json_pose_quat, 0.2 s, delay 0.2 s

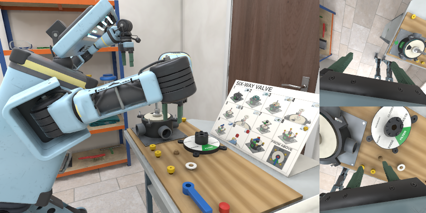R 489 -170 151, 0 1 -100, 49 -87 -1, 56. L 489 317 345, 0 0 -100, 0 -100 0, 110. Base. Camera 59 -871 442, 45 85 -28, 88 -48 -3
{"right": {"position": [0.489, -0.170, 0.151], "rotation": [0.007, -0.967, -0.253, -0.003], "gripper": 0.056}, "left": {"position": [0.489, 0.317, 0.345], "rotation": [0.001, 1.000, 0.001, 0.000], "gripper": 0.110}, "base": [0.000, 0.000, 0.000]}

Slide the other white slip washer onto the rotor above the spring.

{"right": {"position": [0.477, -0.257, 0.108], "rotation": [0.005, -0.967, -0.253, -0.001]}}
